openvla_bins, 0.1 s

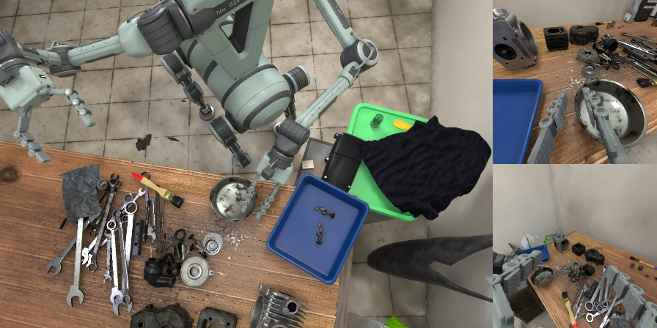R -363 -41 660, 58 81 5, -81 57 15, 116. L 19 123 897, -41 83 36, -90 -44 -1, 32. Camera 1681, -8 -30 -95

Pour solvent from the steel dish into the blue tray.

128 128 128 128 128 128 255 127 129 134 128 128 128 71
